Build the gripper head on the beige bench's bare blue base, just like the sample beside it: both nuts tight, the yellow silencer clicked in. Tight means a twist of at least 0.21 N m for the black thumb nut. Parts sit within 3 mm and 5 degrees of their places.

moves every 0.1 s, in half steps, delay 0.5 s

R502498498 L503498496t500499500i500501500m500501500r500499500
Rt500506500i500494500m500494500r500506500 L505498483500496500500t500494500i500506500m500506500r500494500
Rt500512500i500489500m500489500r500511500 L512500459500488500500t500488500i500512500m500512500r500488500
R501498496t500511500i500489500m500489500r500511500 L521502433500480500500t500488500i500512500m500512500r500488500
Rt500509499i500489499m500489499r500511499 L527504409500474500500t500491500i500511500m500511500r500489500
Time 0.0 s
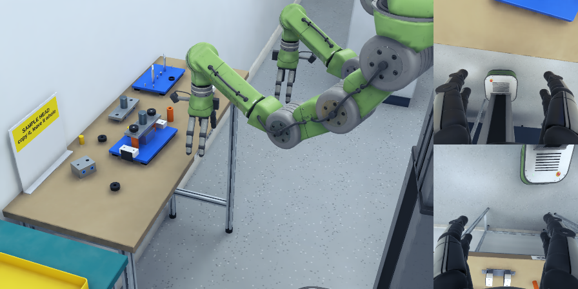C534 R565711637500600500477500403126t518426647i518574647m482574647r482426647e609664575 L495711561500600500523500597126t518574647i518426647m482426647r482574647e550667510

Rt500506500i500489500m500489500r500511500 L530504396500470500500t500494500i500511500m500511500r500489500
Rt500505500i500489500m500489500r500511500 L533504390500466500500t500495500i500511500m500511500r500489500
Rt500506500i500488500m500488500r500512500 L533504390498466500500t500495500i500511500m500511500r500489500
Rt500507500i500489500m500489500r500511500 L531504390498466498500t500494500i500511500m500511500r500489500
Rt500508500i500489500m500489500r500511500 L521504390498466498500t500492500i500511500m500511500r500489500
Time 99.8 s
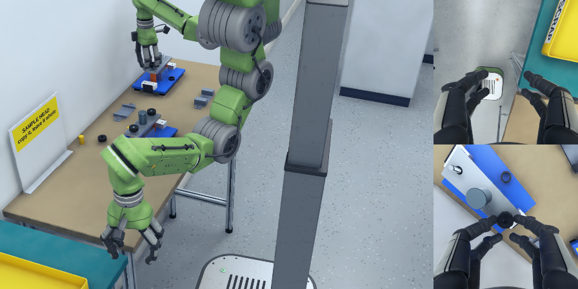C534 R444712680500600500557500418027t518479647i518522647m482514645r482486645e505660634 L460712449500600500402500518060t518538647i518462647m482462647r482538647e505675505

R491498502500570500500t500514495i500482494m500492497r500508497
R487498506500608500500t500512496i500485495m500494498r500506498
R486498510500622500500t500511496i500486495m500496498r500504498
R490498512500622502500t500510497i500487496m500497499r500503499
R493498515502622500500t500508498i500489497m500499500r500501500
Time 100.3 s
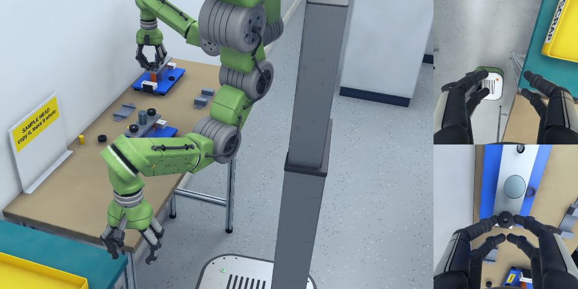C534 R447712678500600500600500490022t518481646i518519646m482507642r482494643e507665633 L460712449500600500402500518060t518538647i518462647m482462647r482538647e505675505

R495498513502596500500t500504499i500494499m500499500r500501500
R499498508500550500500t500500499i500499500m500499500r500501500
R502498498500490502500t500499500i500501500m500500499r500500499e500508500
R506500489500430500500t500498500m500501500r500499500 Le500494500
R509500483500392500500t500498500i500501500m500502500r500498500
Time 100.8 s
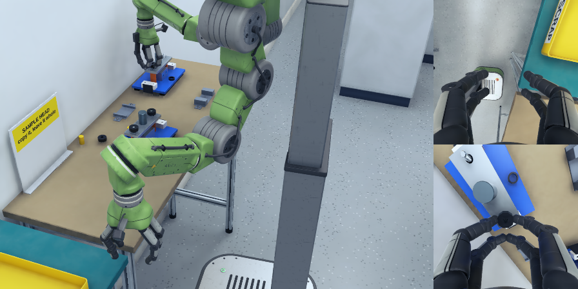C534 R444712680500600500557500418022t518481646i518519646m482507643r482494643e505660634 L460712449500600500402500518060t518538647i518462647m482462647r482538647e505675505

R513498484500378500500t500498499i500502499m500503500r500497500
R517500487500378500500t501504499i500496499m500503502r500497502
R520500492500378500500t501509498i500488497m500498500r500502500
R515500495500404500500t500514496i500481494m500490496r500510496
R511500498500450500500t500514495i500480493m500485494r500516493
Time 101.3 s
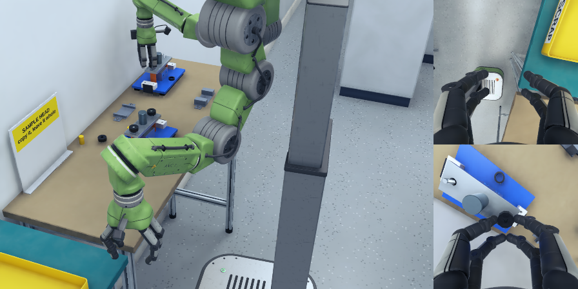C534 R443712681500600500538500407026t518479647i518521647m482508643r482493643e504659635 L460712449500600500402500518060t518538647i518462647m482462647r482538647e505675505

R500500500500510500500i500482493m500489495r500512495
R491500504500570500500t500511496i500485495m500492497r500508497
R486500508500608500500t500510497i500487496m500494498r500506498
R486498510500622500500t500508498i500489497m500496499r500504499e486482510
R489498514500622502500t500507498i500490497m500497499r500503499e488486510
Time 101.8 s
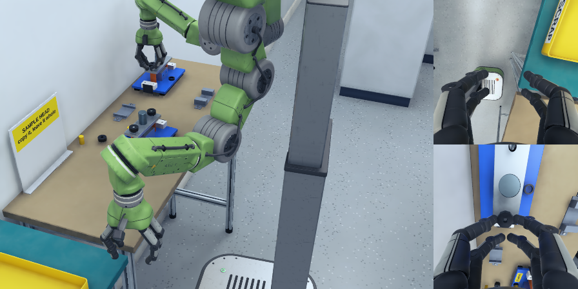C534 R447712678500600500599500484023t519480646i518519646m482507643r482493644e507664632 L460712449500600500402500518060t518538647i518462647m482462647r482538647e505675505

R493500517500622502500t500507498i500491497m500498500r500502499
R495500513500596500500t500503499i500496499m500499500r500501500
R499500506500550500500t500499500i500499500m500499500r500501500
Rt500499500i500501500m500500499r500499500
R502500500500502500500t500498500i500501500m500501500r500499500
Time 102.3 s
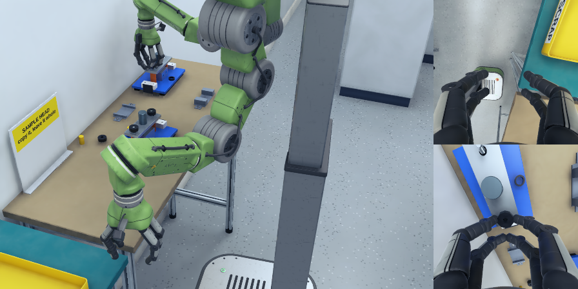C534 R444712679500600500574500432023t518481646i518519646m482507644r482494644e505661634 L460712449500600500402500518060t518538647i518462647m482462647r482538647e505675505

Rt500498500i500502500m500502500r500498500
Rt500497500i500502500m500503500r500497500
Rt500496500i500505500m500512501r500489501
Rt500498500i500503500m500513502r500486502
Ri500501500m500512502
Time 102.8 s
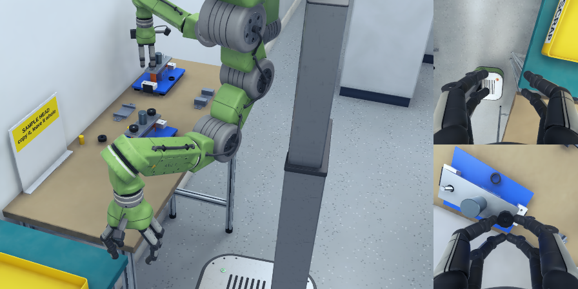C534 R443712682500600500517500401025t518479647i518521647m482507644r482493645e504658635 L460712449500600500402500518060t518538647i518462647m482462647r482538647e505675505

R505498495500474502500t500501500i500499500r500492501
R506498489500428502500
R511498486500392500500
R513498484500380500500m500501500
R517500487500378500500t500505500i500495500m500496500r500505500
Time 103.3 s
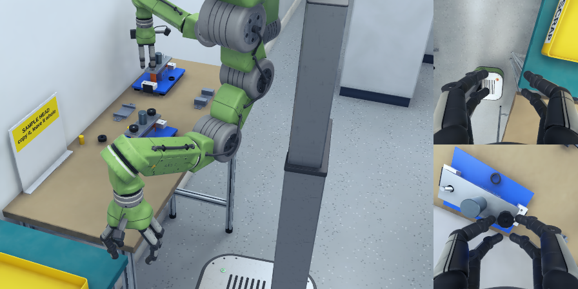C534 R443712682501600500517500401034t518475647i518525647m482516645r482484645e504658636 L460712449500600500402500518060t518538647i518462647m482462647r482538647e505675505

R518500491500380500500r500505500
R515500495500404500500t500505500i500495500
R509500498500450500500t500502499i500499500m500500501r500501500
R502498500500510500500t500506498i500492497m500494498r500507498
R491498502500570500500t500511496i500484494m500486495r500514495
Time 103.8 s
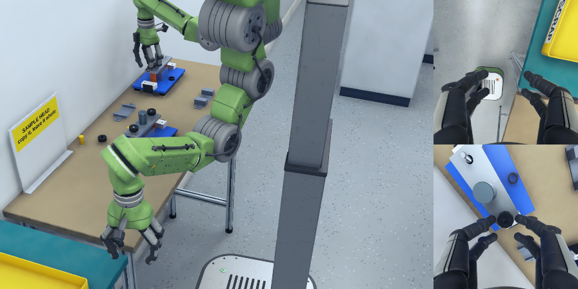C534 R444712679500600500573500432032t518476647i518524647m482523646r482476646e505661634 L460712449500600500402500518060t518538647i518462647m482462647r482538647e505675505

R486498508500608500500t500514494i500480492m500482492r500518492
R486498512500622500500m500487494r500513494
R489498514500622500500t500515495i500480492m500492497r500508497
R493498515500622500500m500494499
R497496514502596500500t500507498i500490497m500497499r500503499
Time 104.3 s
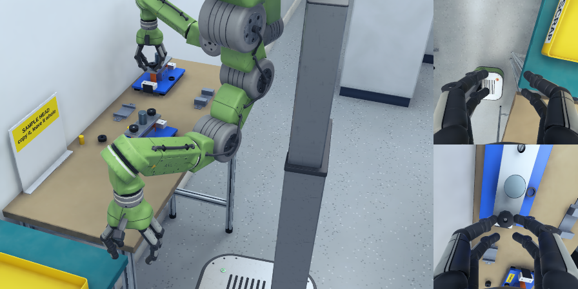C534 R447712678500600500599500485024t518480647i518520647m482519646r482482646e507664633 L460712449500600500402500518060t518538647i518462647m482462647r482538647e505675505

R501498506502550500500t500500499i500499500m500500499r500500499
R503498496500490500500t500499499i500501500m500501499r500499499
R506498489500430500500t500498500i500501500m500502500r500498500
R511498486500392500500t500498500i500502500m500502500r500498500e508524491
R513500484500380500500t500497500i500503500m500503500r500497500
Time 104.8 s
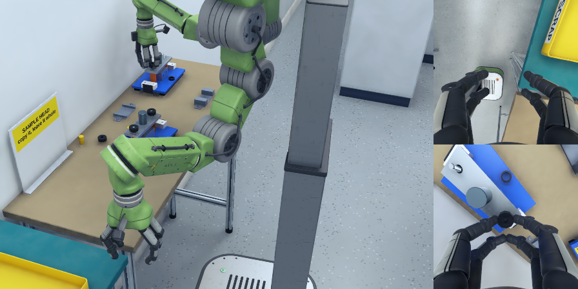C534 R443712681500600499538499408022t518481646i518519646m482506642r482494642e504658635 L459712449500600500402500518060t518538647i518462647m482462647r482538647e505675505

R517500487500378500500t501504500i500499500m500509505r500491505
R518498491500378500500t501506499i500492498m500502503r500498503
R515500495500404500500t500511497i500484495m500493499r500507499
R511500498500450500500t500513495i500480493m500484494r500516494
R500500500498510500500m500486494
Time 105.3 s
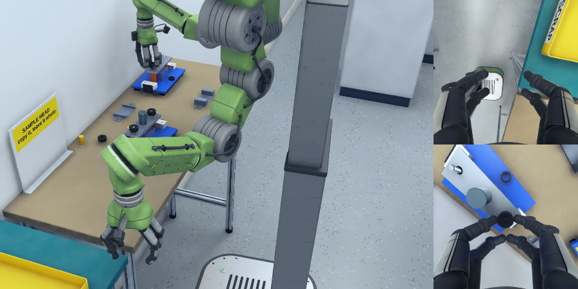C534 R444712680500600500556500417027t518479646i518522647m482508642r482492642e505660634 L460712449500600500402500518060t518538647i518462647m482462647r482538647e505675505

R491500502498570500500t500514495i500481493m500490496
R487498506500608500500t500512496i500483494m500493497r500507497
R486498510500620500500t500511496i500485495m500494498r500506498
R490498512500622500500i500486495m500495498r500505498
R493498515500622500500t500509497i500486496m500496499r500504499
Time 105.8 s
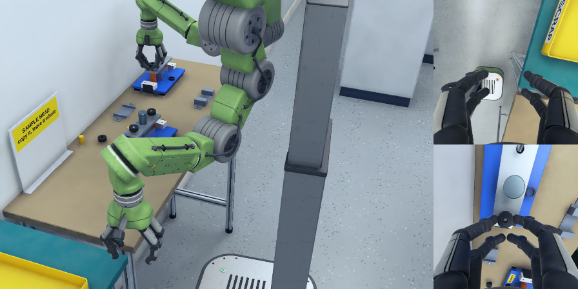C534 R447712678500600501599500490022t519481646i518519646m482507643r482494643e507665632 L460712449500600500402500518060t518538647i518462647m482462647r482538647e505675505

R495498513502596500500t500505499i500493498m500498499r500502499
R499498508502550500500t501500500i500499500m500499500r500500499e495500505 Le500498500
R502498498500490502500t500499500i500501500m500501500r500499500
R506500489500430502500t500498500i500501500m500501500r500499500
R511500486500392500500t500498500i500501500m500502500r500498500
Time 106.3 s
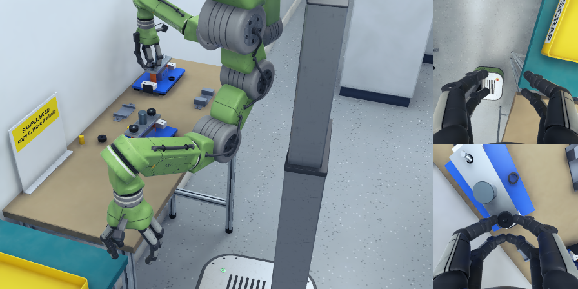C534 R444712680500600500557500418022t519481646i518519646m482506643r482494643e505660634 L460712449500600500402500518060t518538647i518462647m482462647r482538647e505675505

R513500486500380500500t500497500i500502500m500503500r500497500
R515500486500378500500t500504499i500495499m500502502r500497502
R518500489500378500500t500509497i500487496m500497499r500503500
R515500495500404500500t500514496i500480493m500489496r500511496
R510498500500450500500t500514495i500480492m500485493r500515493
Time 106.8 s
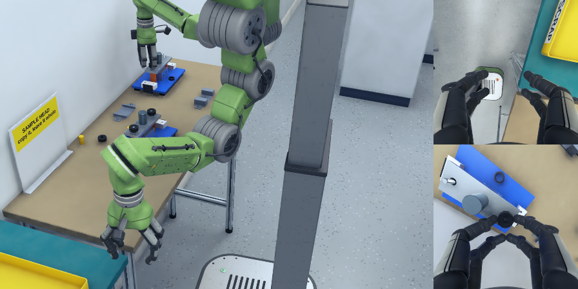C534 R443712681500600500538500407026t519479647i518521647m482508643r482493643e504659635 L460712449500600500402500518060t518538647i518462647m482462647r482538647e505675505

R500498502500510500500m500488495r500512495
R491498502500570500500t500512496i500483493m500491496r500509496
R487498506500608500500t500510496i500485494m500493497r500508497
R486498510500622500500t500509497i500486495m500494498r500506498
R489498514500622500500t500508497i500488496m500495498r500505498
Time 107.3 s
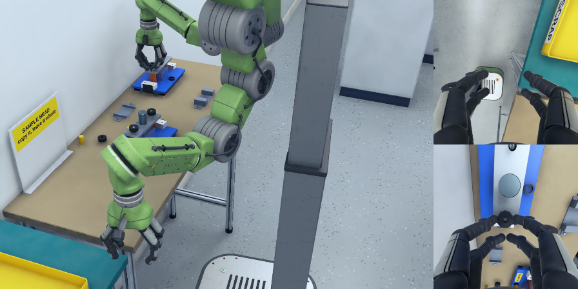C534 R447712678500600500599500484023t519480646i518519646m482507643r482493643e507665633 L460712449500600500402500518060t518538647i518462647m482462647r482538647e505675505

R493498517500622500500i500489496m500496498r500504498
R497498514500596500500t500504499i500494498m500498499r500502499
R500498508502550500500t501500500i500499500m500499500r500501500
Rt500499500i500501500m500501500r500499500
R502498500500502500500t500498500m500501500r500499500
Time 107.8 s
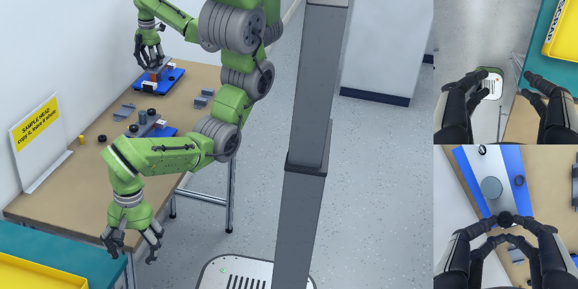C534 R444712679500600500574500432022t519481646i518519646m482506643r482494643e505661634 L460712449500600500402500518060t518538647i518462647m482462647r482538647e505675505

Rt500497500i500501500m500502500r500498500
Rt500497500i500502500m500503500r500497500
Rt500497500i500504499m500511501r500489501
Rt500499500i500504500m500513502r500487502
R502500498500498500500i500502500m500512502r500488502
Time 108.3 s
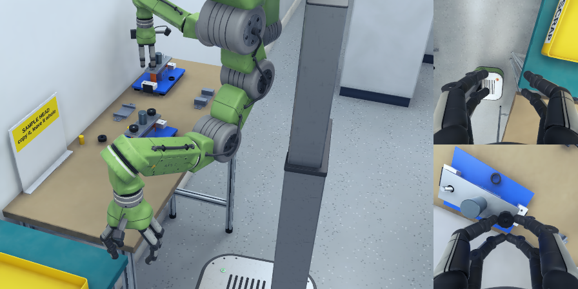C534 R443712682500600500517500401025t519480646i518521647m482507644r482493644e504658635 L460712449500600500402500518060t518538647i518462647m482462647r482538647e505675505

R505500493500464500500i500499500
R507500487500418500500i500499500m500504501r500496501
R509498483500388502500m500503501
R513498484500380502500i500499500m500500501r500500501
R519500487500380500500t500504500i500495500m500496500r500505500
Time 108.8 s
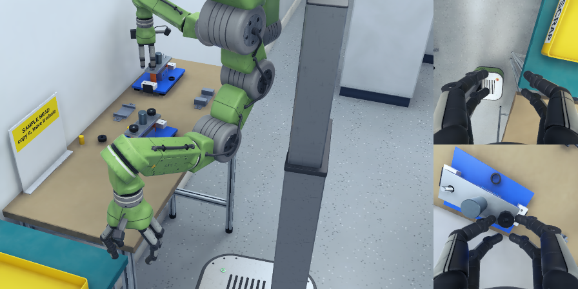C534 R443712682500600500516500401032t519476646i518524646m482515645r482484645e504657635 L460712449500600500402500518060t518538647i518462647m482462647r482538647e505675505

R520500492500380500500m500495500
R515500497500412500500t500504500i500495500m500495500r500505500
R508500500500460500500t500501500i500499500m500499500r500501500
R498500502500524500500t500505498i500492497m500493497r500508497
R489500502500580500500t500510496i500485494m500486494r500515494e489492506 Le500498500
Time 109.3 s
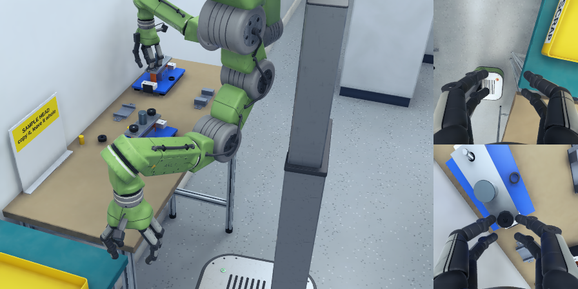C534 R444712679500600500576500435032t519476646i518524646m482523647r482477647e506661633 L460712449500600500402500518060t518538647i518462647m482462647r482538647e505675505

R486498508500612500500t500513495i500481492m500482492r500518492e486484508
R486498512500622500500i500482493m500487495r500512495e486482510
R489498514500622500500t500514495i500481493m500492497r500508497
R493496515500620500500t500512496i500482494m500494498r500506498
R498496512500588500500t500505499i500492498m500497499r500503499
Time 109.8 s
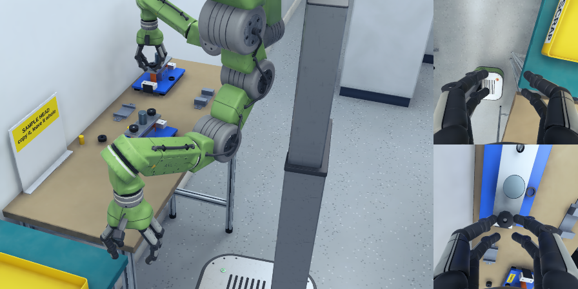C534 R447712678500600500598500482025t519479646i518520646m482518646r482483646e507664632 L460712449500600500402500518060t518538647i518462647m482462647r482538647e505675505

Rt500499500i500501500m500500499r500500499
R505498497500476500500m500501500r500499500
R507498487500420500500t500498500i500501500m500502500r500498500
R511500484500388500500t500498500i500501500m500502500r500498500
R513500484500378502500t500500501m500508504r500491504
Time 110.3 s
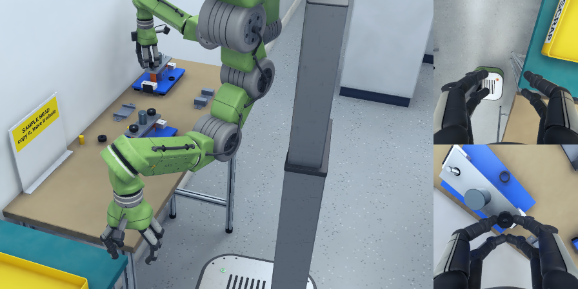C534 R443713681500600500535500406022t519481646i518519646m482506642r482494642e504659635 L460712449500600500402500518060t518538647i518462647m482462647r482538647e505674506

R516500489500378502500t500503500i500495499m500503503r500497503
R520500493500380500500t500509498i500487496m500495500r500505500
R515500497500414500500t500514495i500480493m500484494r500517494
R507498497500460500500
R498498502500524500500m500490496r500510496
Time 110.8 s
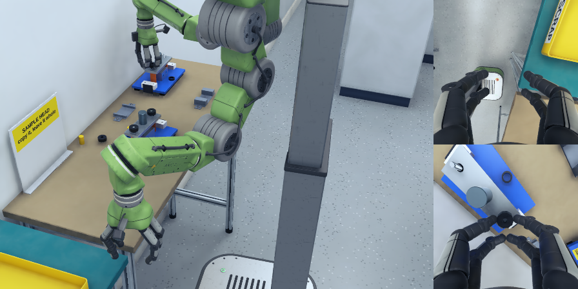C534 R444712680500600500560500420027t519478646i518521646m482508642r482492642e505660634 L460712449500600500402500518060t518538647i518462647m482462647r482538647e505674506

R489498504500580500500t500510496i500485495m500493497r500507497
R486498508500612500500t500509497i500487496m500495498r500505498
R486498510500622500500t500508498i500489497m500497499r500503499
R489498514500622500500t500507498m500498499r500502499
R493498517500620500500t500506498i500491497m500498499r500502499
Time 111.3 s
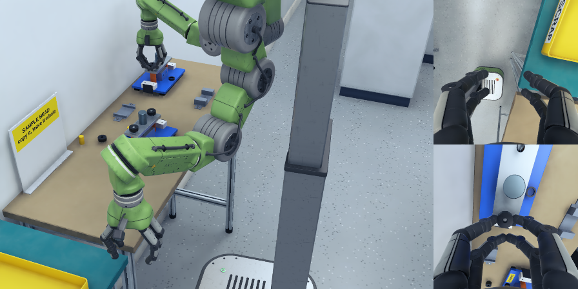C534 R447713678500600500599500490022t519480646i518518646m482506643r482495643e507665633 L460712449500600500402500518060t518538647i518462647m482462647r482538647e505674506

R498498512500588500500t500503499i500496499m500499500r500501500
R501498506502540500500t500499500i500499500m500499500r500501500
R505498497502476500500t500499500i500501500m500501500r500499500
R507500487500420500500t500498500i500501500m500501500r500499500
R511500484500388500500t500497500i500502500m500502500r500498500e508528491 Le500498500
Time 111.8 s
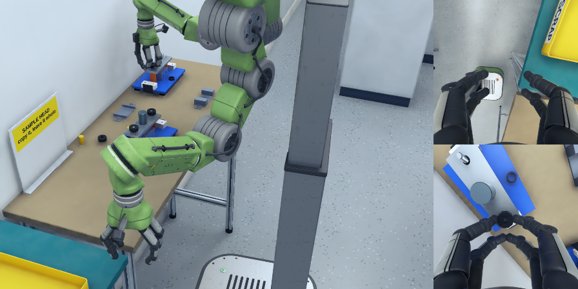C534 R444713680500600500554500416022t519481646i518519646m482507644r482494644e505659634 L460712449500600500402500518060t518538647i518462647m482462647r482538647e505674506

R513500486500378500500t500501500i500499499m500505502r500494502
R516500489500378500500t500505499i500493498m500503501r500497501
R518498491500380500500t500510497i500486496m500495498r500504498
R515500495500412500500t500514495i500480493m500483493r500518493
R509500498500460500500t500512496i500482494m500485494r500516494
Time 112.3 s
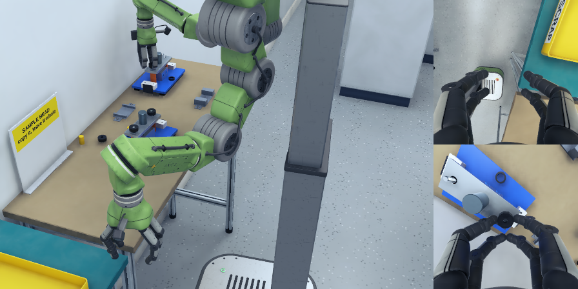C534 R443712681500600500541500409026t518479647i518521647m482508644r482493644e505659635 L460712449500600500402500518060t518538647i518462647m482462647r482538647e505674506

R498498502500524500500t500511496i500485494m500491496r500510496
R489498504500580500500t500509497i500487496m500493498r500507497
R486498508500612500500t500507498i500490497m500496499r500504498
R486498512500622500500t500505498i500492497m500498499r500502499
R489498514500622502500t500504499i500494498m500499500r500501500
